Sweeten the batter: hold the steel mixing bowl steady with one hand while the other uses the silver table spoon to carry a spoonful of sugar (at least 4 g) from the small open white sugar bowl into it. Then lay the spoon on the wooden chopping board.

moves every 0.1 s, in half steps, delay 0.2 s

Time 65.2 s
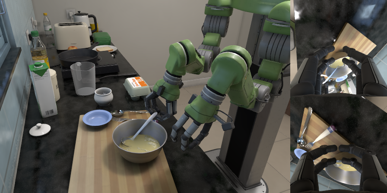C529 R513618430470596500572522435001t518491631i518507630m482514630r482487631e564586495 L530607380463593497427469439020t518518647i518482647m482482647r482518647e596594428

Rt500500499i500499499m500499499r500501499
Rt500500498i500497498m500497499r500503499
hold
Rt500502499i500496498m500496499r500504499
Rm500497499
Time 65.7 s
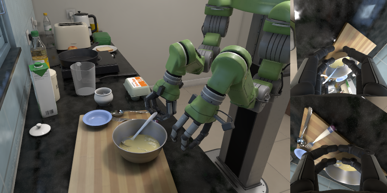C529 R513618430470596500572522435000t518492631i518506631m482514630r482487630e564586495 L530607380463593497427469439020t518518647i518482647m482482647r482518647e596594428

hold
hold
hold
hold
hold
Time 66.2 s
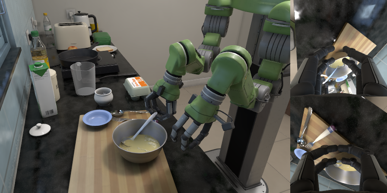C529 R513618430470596500572522435000t518492631i518505630m482513630r482488630e564586495 L530607380463593497427469439020t518518647i518482647m482482647r482518647e596594428

hold
hold
hold
hold
Rt500501499i500498499
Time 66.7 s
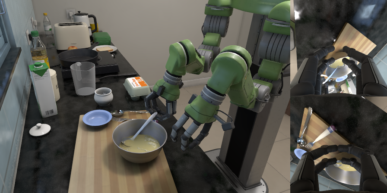C529 R513618430470596500572522435000t518492631i518505630m482513630r482488630e564586495 L530607380463593497427469439020t518518647i518482647m482482647r482518647e596594428

hold
hold
hold
hold
R501496504501498498500
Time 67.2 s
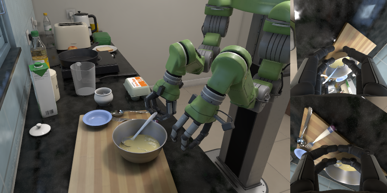C529 R513618430470596500572522435000t518492630i518505630m482513630r482488630e564586495 L530607380463593497427469439020t518518647i518482647m482482647r482518647e596594428

R501492504503498497500
R500488506504498495500
R502486507504496493500
R501486509505496491500
R500484506508496490500
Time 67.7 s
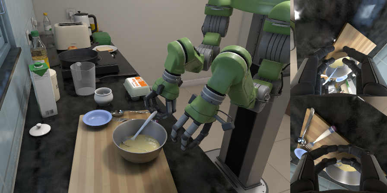C529 R513616431473596501574521436000t518492630i518505630m482513630r482488630e563584494 L530607380463593497427469439020t518518647i518482647m482482647r482518647e596594428

R500484506508496488500
R499484508508496488500
R501486509506494489500
R501486509506494489500
R501486509508496490500
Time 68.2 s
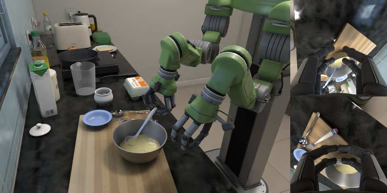C529 R513613432482598506578519440000t518492630i518505630m482513630r482488630e560575493 L530607380463593497427469439020t518518647i518482647m482482647r482518647e596594428

R499486508508496490500
R499488508505496491500
R500490506504496493500
R500492506504498495500
hold
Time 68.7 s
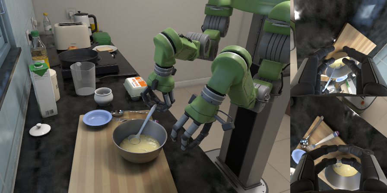C529 R513610434491599512582514445000t518492630i518505630m482513630r482488630e557567491 L530607380463593497427469439020t518518647i518482647m482482647r482518647e596594428

R503498505
hold
hold
hold
hold
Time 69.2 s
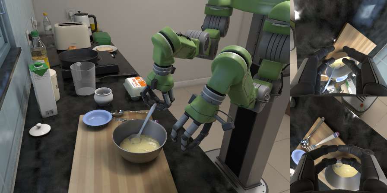C529 R513609434492599513583514445000t518492630i518505630m482513630r482488630e556564491 L530607380463593497427469439020t518518647i518482647m482482647r482518647e596594428

hold
hold
hold
hold
hold
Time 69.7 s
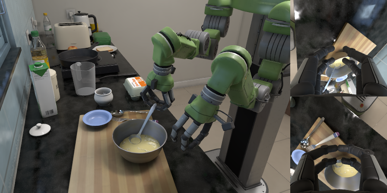C529 R513610434492599513583514445000t518492630i518505630m482513630r482488630e556565491 L530607380463593497427469439020t518518647i518482647m482482647r482518647e596594428

hold
hold
hold
hold
hold
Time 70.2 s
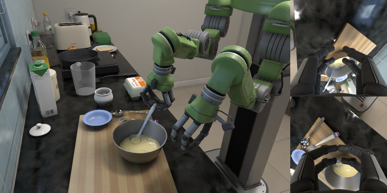C529 R513610434492599513583514445000t518492630i518505630m482513630r482488630e556565491 L530607380463593497427469439020t518518647i518482647m482482647r482518647e596594428

Rt500500499i500499499m500498499r500502499
Rt500495500i500506500m500502500r500498500
Rt500489502i500514500m500506500r500493500
Rt500488500i500516500m500507500r500491500
Rt500491500m500506500
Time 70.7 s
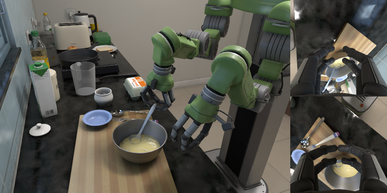C529 R513610434492599513583514445000t518491630i518506630m482514630r482487630e556565491 L530607380463593497427469439020t518518647i518482647m482482647r482518647e596594428

Rt500496499
hold
hold
hold
hold
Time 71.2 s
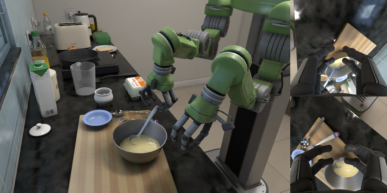C529 R513610434492599513583514445027t518478630i518522630m482521630r482479631e556565491 L530607380463593497427469439020t518518647i518482647m482482647r482518647e596594428

hold
hold
hold
hold
R503498503
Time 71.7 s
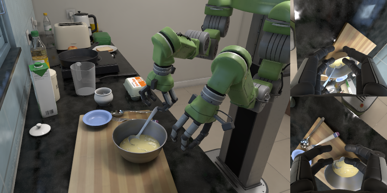C529 R513610434492599513583514445027t518478630i518522630m482521630r482479631e556565491 L530607380463593497427469439020t518518647i518482647m482482647r482518647e596594428

hold
R503496503
R506496502
R506496502
R506496502e499508496
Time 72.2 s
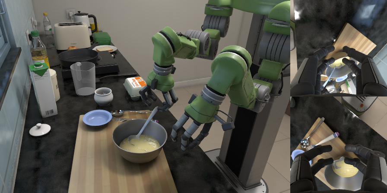C529 R513609434492599513583514445027t518478630i518522630m482521630r482479631e556564491 L530607380463593497427469439020t518518647i518482647m482482647r482518647e596594428

R505496504e497510495
R506496502e499506496
Re499500497
hold
R503498503
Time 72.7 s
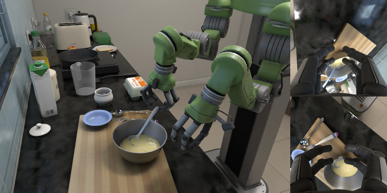C529 R514609433492599513583514445027t518478630i518522630m482521630r482479631e556565490 L530607380463593497427469439020t518518647i518482647m482482647r482518647e596594428

hold
hold
hold
R504496508
R509494511497500501500
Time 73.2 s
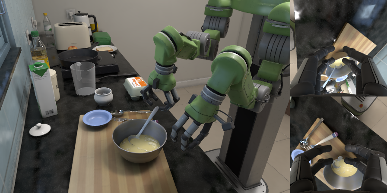C529 R514609433492599513583514445027t518478630i518522630m482521630r482479631e557565490 L530607380463593497427469439020t518518647i518482647m482482647r482518647e596594428

R514492515495500503500
R519488519492500504500
R520486528492500506500
R519488538489500509500
R517492552482500511500
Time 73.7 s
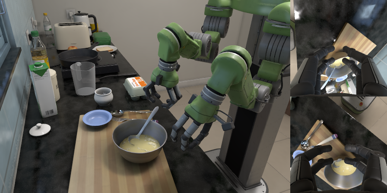C529 R516607435491599510582513445027t518478630i518522630m482521630r482479631e559567494 L530607380463593497427469439020t518518647i518482647m482482647r482518647e596594428

R515494562479500514500
R513496568476500515500
R512496565479500514500
R509498549484500511500
R506498532491500508500
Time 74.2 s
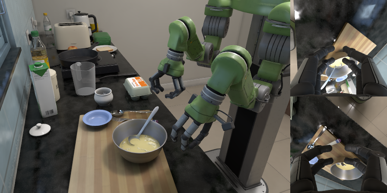C529 R520605448479598493581513443027t518478630i518522630m482521630r482479631e568581510 L530607380463593497427469439020t518518647i518482647m482482647r482518647e596594428

R503500516497500503500
hold
hold
hold
hold
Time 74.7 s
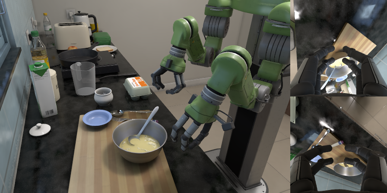C529 R522605455473595485580513442027t518478630i518522630m482521630r482479631e572589519 L530607380463593497427469439020t518518647i518482647m482482647r482518647e596594428

hold
hold
hold
hold
hold
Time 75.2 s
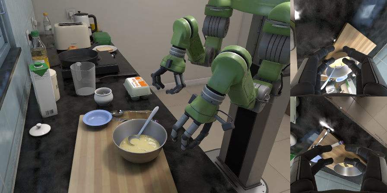C529 R522605455474595485580513442027t518478630i518522630m482521630r482479631e571588519 L530607380463593497427469439020t518518647i518482647m482482647r482518647e596594428

hold
hold
hold
hold
hold
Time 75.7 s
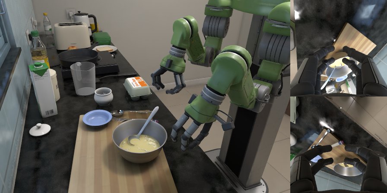C529 R522605455474595485580513442027t518478630i518522630m482521630r482479631e571588519 L530607380463593497427469439020t518518647i518482647m482482647r482518647e596594428

hold
hold
hold
hold
hold
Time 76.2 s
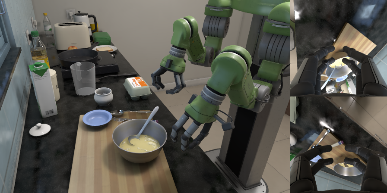C529 R522605455474595485580513442027t518478630i518522630m482521630r482479631e571588519 L530607380463593497427469439020t518518647i518482647m482482647r482518647e596594428

done
